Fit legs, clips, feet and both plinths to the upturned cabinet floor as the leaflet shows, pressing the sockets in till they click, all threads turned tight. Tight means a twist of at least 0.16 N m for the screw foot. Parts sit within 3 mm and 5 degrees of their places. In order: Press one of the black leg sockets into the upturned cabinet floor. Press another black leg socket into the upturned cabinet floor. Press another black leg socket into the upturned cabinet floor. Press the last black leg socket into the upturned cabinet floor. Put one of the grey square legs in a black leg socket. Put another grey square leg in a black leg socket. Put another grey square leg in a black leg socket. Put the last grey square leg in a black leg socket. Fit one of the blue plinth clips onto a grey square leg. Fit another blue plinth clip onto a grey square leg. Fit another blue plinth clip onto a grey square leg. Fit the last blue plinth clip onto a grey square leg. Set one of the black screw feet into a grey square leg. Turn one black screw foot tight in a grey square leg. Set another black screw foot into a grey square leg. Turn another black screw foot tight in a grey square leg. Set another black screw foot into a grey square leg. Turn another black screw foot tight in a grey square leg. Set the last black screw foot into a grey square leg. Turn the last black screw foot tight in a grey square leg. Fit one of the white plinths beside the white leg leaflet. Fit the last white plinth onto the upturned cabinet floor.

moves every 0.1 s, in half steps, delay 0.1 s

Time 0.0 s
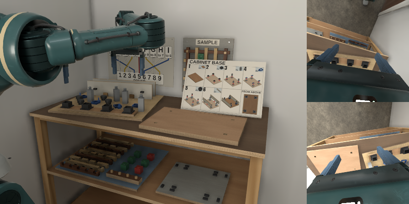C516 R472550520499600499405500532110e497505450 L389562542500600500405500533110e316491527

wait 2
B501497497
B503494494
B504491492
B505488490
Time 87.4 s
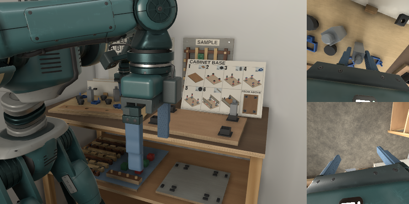C516 R498550351499600501535500593110e427505328 L457600624500600500598500481036e482502567

hold
hold
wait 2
L504476495
L512450486
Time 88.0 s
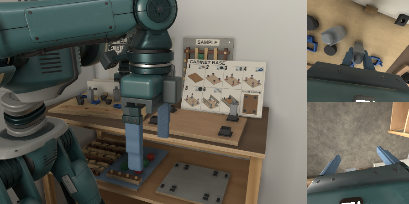C516 R498550351499600501535500593110e427505328 L457600624500600500598500481029e482502567

L537440463500502500500
L560444437500504500500
L579460418500504500500
L586480408498504501500
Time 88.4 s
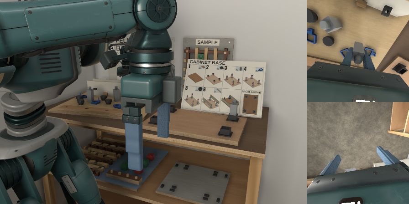C516 R498550351499600500536500593110e427505328 L464589617500600501598500479029e490494558

L588494407498506501500
L590498406497506500500
L590500406499506498500
L590500406500506500500
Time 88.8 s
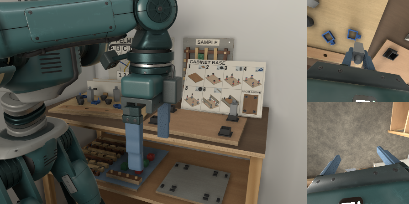C516 R498550351499600500535500593110e427505328 L483586597500600500597500475029e500485540

L588500407500506500500
L590500406497506500500
L588500407497506500500
L588500407500506500500
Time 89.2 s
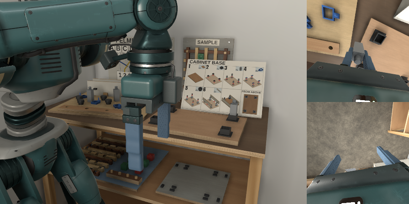C516 R498550351499600500535500593110e427505328 L502586577500600500596500471029e506482520

L590498406
L591498407500504500500
L591500407499506498500
L588500407499506498500
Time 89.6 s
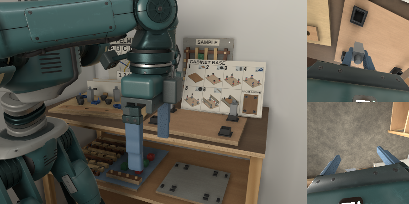C516 R498550350499600500535500593110e427505328 L521586557499600501595501468029e508484500

L588500407499506498500
L591500407500506500500
L588500407498506501500
L588500407500506500500
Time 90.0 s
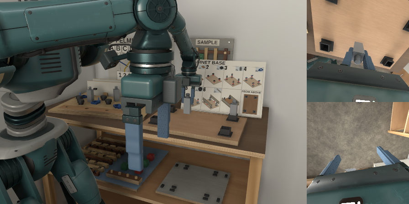C516 R498550351499600500535500593110e427505328 L540586537500600501593500464029e507489484

L590500406499506498500
L588500407499506498500
L584498415499504498500
L577498422
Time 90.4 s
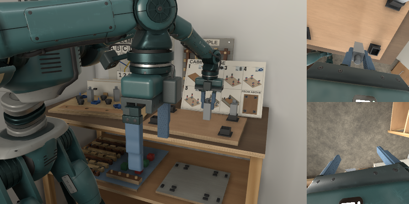C516 R498550351499600500535500593110e427505328 L559586516500600500591500460029e506496476

L557500442500502500500
L536500461
L518500484
hold
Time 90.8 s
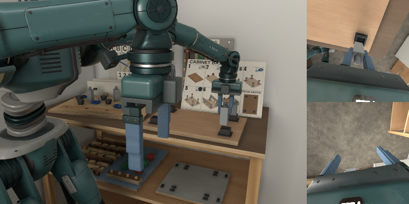C516 R498551351499600501535500593110e427505328 L571586503499600500591501458029e508503476

hold
L500498500
hold
hold
hold
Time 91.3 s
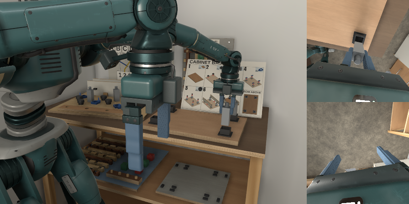C516 R498550351499600501536500593110e427505328 L572586503500600500591500458029e508504476

L504506509
L509512516
L507518517499502498500
L505520511
L502518506
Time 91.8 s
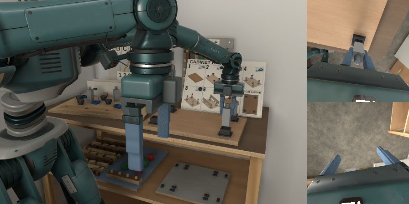C516 R498550351499600501535500593110e427505328 L573588505500600500591500458029e509506478

L501514502
L500514500
L500514500
hold
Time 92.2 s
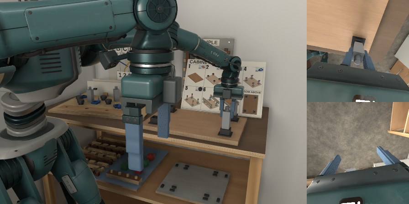C516 R498550351499600501535500593110e427505328 L574592506500600500590500457029e510508479

hold
hold
hold
L502512499
L500522500
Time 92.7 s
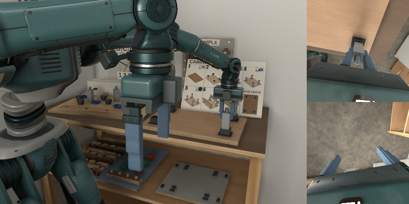C516 R498550351499600501535500593110e427505328 L574593506500600500590499457029e510509480

L500526500
L500522500
L500514500
hold
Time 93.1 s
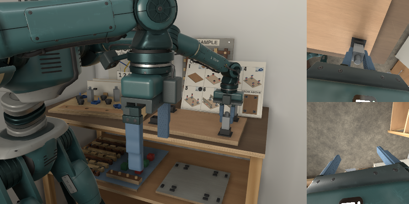C516 R498550351499600501535500593110e427505328 L574597506500600500590500457029e510512480

hold
L500506500500500500515e500494503
L500502500
hold
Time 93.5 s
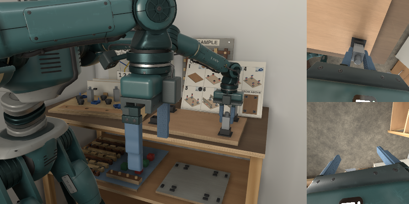C516 R498551351499600501535500593110e427505328 L574598506500600500590500457035e510512481

hold
hold
hold
hold
hold
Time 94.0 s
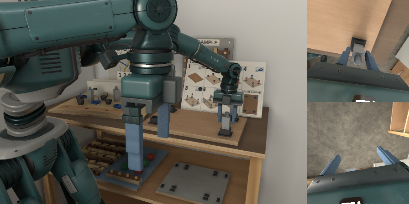C516 R498550351499600501536500593110e427505328 L574597506500600500590500457044e510511481

L500472500
L500442500
L500408500
L492392506501500502504
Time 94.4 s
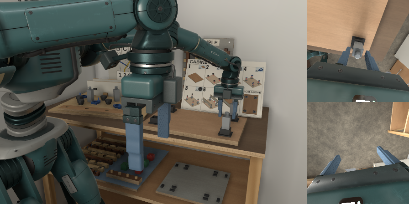C516 R498550351499600501535500593110e427505328 L574589506501600500590499457044e510507480

L466400535501496502500
L435430564500492500500
L415464584500486500500
L406490592500482500500e485450511
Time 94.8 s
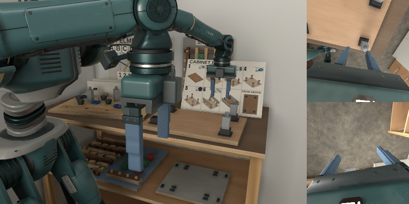C516 R498551351499600501535500593110e427505328 L565571515501600500592499461048e505492477

L405504594500480503500e492460523
L405510594500478503500e498468531
L404510596501478502500
L405510594500480500500
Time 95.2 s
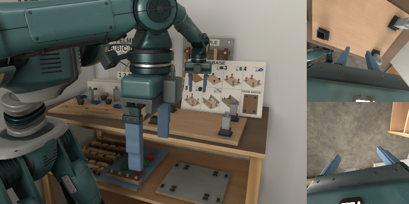C516 R498550351499600501535500593110e427505328 L544571535500600500597500476048e503483481

L406510592500480500500
L406510592501478502500
L405508594501478502500
L405510594501480502500
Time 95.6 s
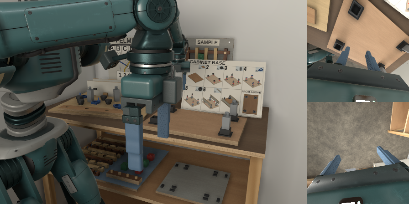C516 R498550351499600501535500593110e427505328 L524573555500600500600500491048e505479492

L405510594500480500500e500490589
L405510594500480500500e496494594
L405508594501480502500e492502595
L406508592501478502500
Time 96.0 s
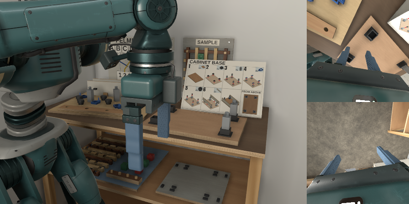C516 R498550351499600501535500593110e427505328 L504575575501600500600500506048e505477511

L406508592501478502500
L405510594502480499500
L406510592502480499500
L406508592501480502500
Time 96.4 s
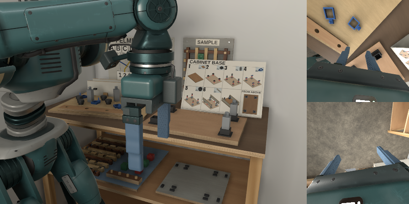C516 R498550351499600501535500593110e427505328 L484577595501600500598499521048e501480532

L406508592501480502500
L405510594500478500500
L405510594502478499500
L406510592503480500500
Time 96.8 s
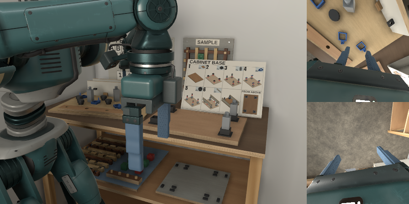C516 R498550351499600501535500593110e427505328 L463579615500600499593500536048e492488552

L413514588501484502500
L421518579500490500500
L442520557502494499500
L466520535
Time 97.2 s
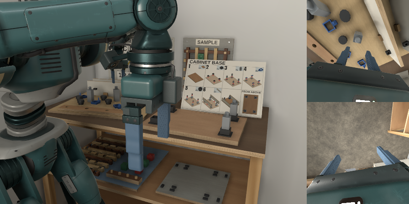C516 R498550351499600501535500593110e427505328 L445583633500600499589500546048e479500569

L486512515
L496504505
hold
hold
hold
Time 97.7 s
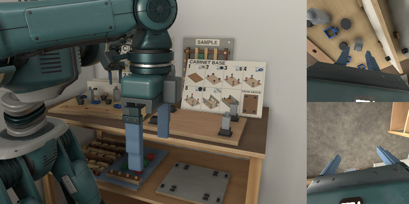C516 R498550351499600501536500593110e427505328 L442585636500600501589500546048e474504573

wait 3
L503518500
L503540500
L501558502498500501500
L500562500
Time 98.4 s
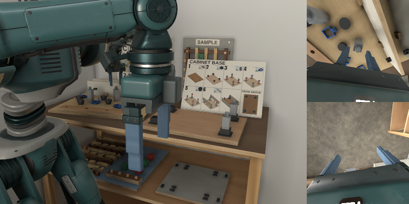C516 R498551350499600501535500593110e427505328 L443589636500600501589499546048e473505573

L500550500500498500500
L500534500
L500518500
hold
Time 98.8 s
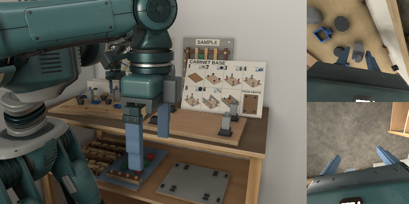C516 R498550351499600501535500593110e427505328 L443599636500600500588500547048e470509575

hold
L500500500500500500472
hold
hold
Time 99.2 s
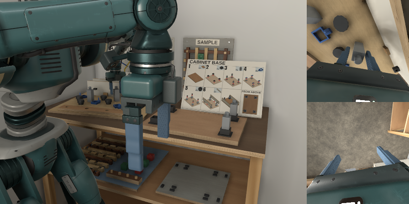C516 R498550351499600501535500593110e427505328 L443600636500600500588500547043e470509576

hold
hold
hold
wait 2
L507478490
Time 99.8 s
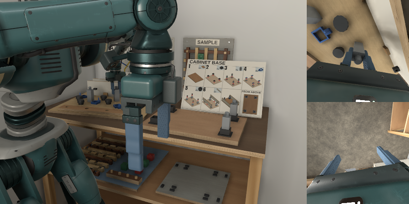C516 R498550351499600501535500593110e427505328 L443600636500600500588500547029e470509576

L517456475500494500500
L536452444500482500500
L554462414500470500500
L567472398500464500500
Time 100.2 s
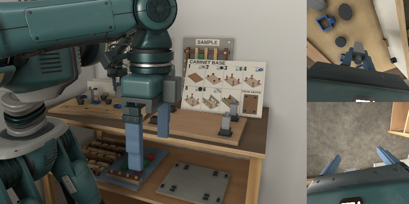C516 R498550351499600500535500593110e427505328 L448593628500600501584500555029e476502571

L571480390498462501500
L571488387497462500500
L571492387497462500500
L570492388498460501500
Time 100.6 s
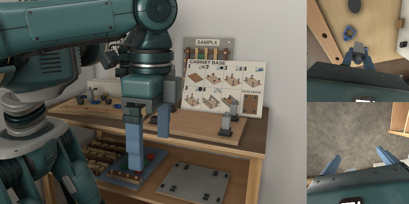C516 R498550351499600500535500593110e427505328 L463589604500600501566499576029e490488555

L571490390498462501500
L570490388500470500500
L571492387499478498500
L571492390
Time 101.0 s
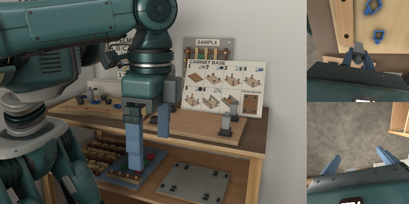C516 R498550351499600500535500593110e427505328 L478587581500600501545499589029e500480534

L571490390
L569490391498500501500
L569492391e496482389
L567498395
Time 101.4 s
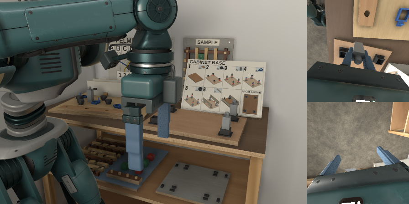C516 R498550351499600500535500593110e427505328 L492585557499600500542500591029e503475510

L560502405
L544508431
L527512458
L513510481
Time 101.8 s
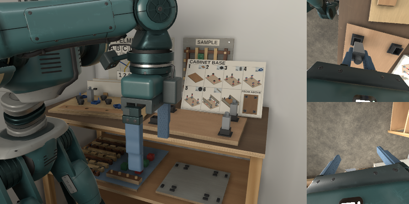C516 R498551350499600501535500593110e427505328 L503586539499600500542500591029e501474491

L505504496
hold
hold
hold
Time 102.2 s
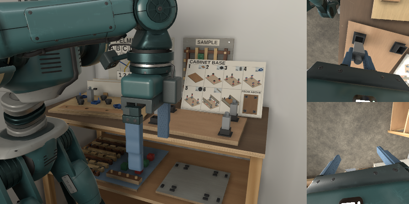C516 R498550351499600501535500593110e427505328 L504587538500600500542500591029e501475489

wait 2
L492504503
L484510509
L484516509
L489520508
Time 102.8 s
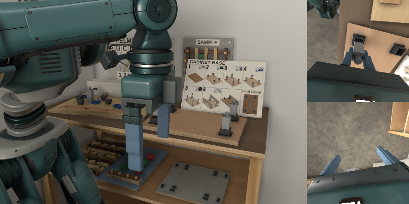C516 R498550351499600501535500593110e427505328 L502588539500600500542500591029e502475491

L494518505502500499500
L498514501
L499514498
L502512499
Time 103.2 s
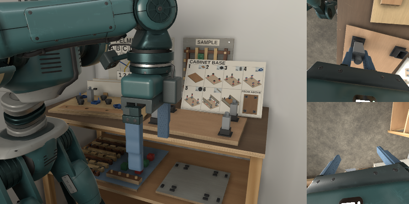C516 R498550351499600501535500593110e427505328 L501592540500600500542500591029e504477494

L501508502
hold
L500500500
hold
L500500500
L500510500
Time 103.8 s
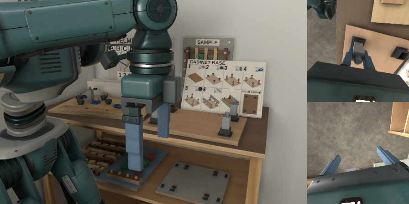C516 R498550351499600501535500593110e427505328 L501593540500600500542500591029e504478495

L500522500
L500526500e510516520
L500522500
L500512500
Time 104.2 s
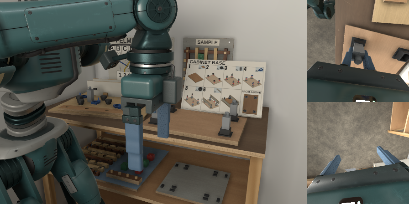C516 R498550351499600501535500593110e427505328 L501597540500600500542500591029e506480497

hold
hold
L500506500500500500515
L500502500
hold
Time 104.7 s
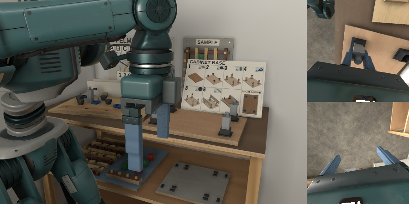C516 R498551350499600501535500593110e427505328 L501597540500600500542500591029e506481498

hold
hold
hold
hold
hold
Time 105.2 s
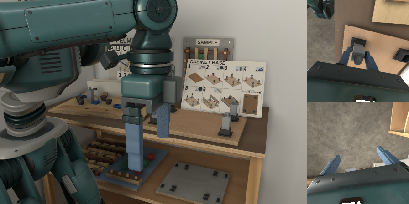C516 R498550351499600501535500593110e427505328 L501598540500600500542500591044e506481498

hold
L500478500
L500450500
L498422501
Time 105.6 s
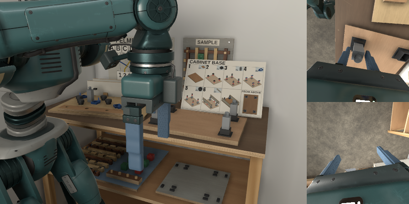C516 R498550351499600500535500593110e427505328 L501595540500600500542500591044e506480497

L491408509498500501504
L467418533
L443440558
L425472577e489472577
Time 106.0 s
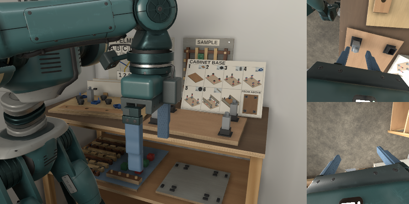C516 R498551350499600501535500593110e427505328 L497577544500600500542500591048e498469491

L417496583e495484605
L417512583e496498614
L418518584e493506616
L416522585
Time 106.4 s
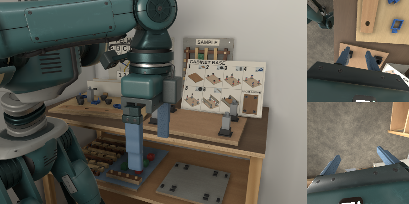C516 R498550351499600501535500593110e427505328 L480576562500600499542501591048e496465511

L418526581
L423534575
L435538567
L455540547
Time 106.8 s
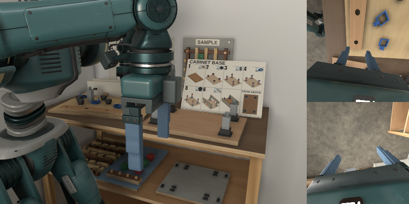C516 R498550351499600501535500593110e427505328 L463583578500600499542501591048e492470536

L474536526
L490522510
hold
hold
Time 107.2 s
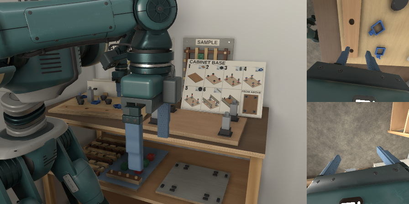C516 R498550351499600501535500593110e427505328 L458589584500600499542501591048e489476547

hold
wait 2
B493503500
B480507500
B466513500
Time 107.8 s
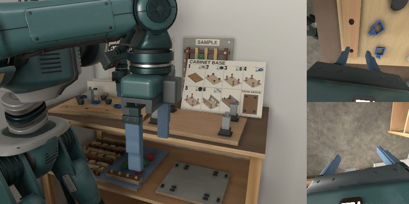C516 R498551351499600501535500593110e426505329 L458589584500600500542500591048e488476548

B455517500
B447520500
B443521500
B445520500
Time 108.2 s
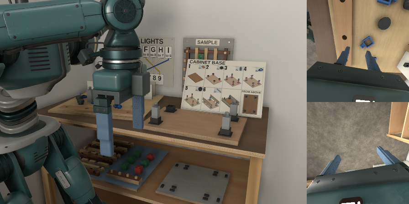C516 R483551364499600501535500594110e412505341 L443589596500600500542500591048e474476560

B451518500
B460515500
B473511500
B487505500
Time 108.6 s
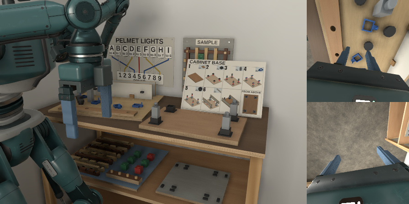C516 R466550379500600500535500593110e395505356 L426589612500600500542500591048e457476576

hold
hold
hold
hold
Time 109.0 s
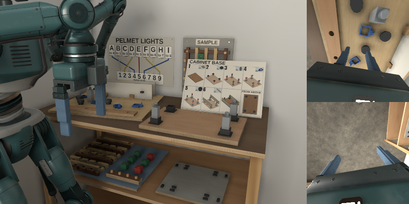C516 R464551381499600501536500593110e392505359 L424589614500600500542500591048e455476578

hold
hold
L493480507500498500500
L481462518
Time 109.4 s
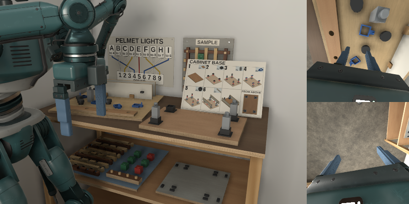C516 R464551381499600501535500593110e393505358 L424589614500600500542500591048e455476578

L458464540500494500500
L436478561500490500500
L428494572500490500500
L434508565500492500500
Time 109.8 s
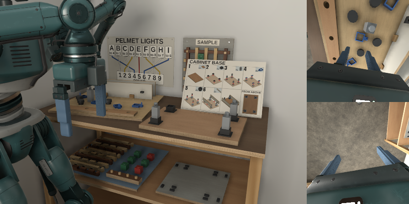C516 R464551381499600501535500593110e393505359 L415582622500600500538500592048e453477581

L452516547500494500500
L473520527
L488514511
hold
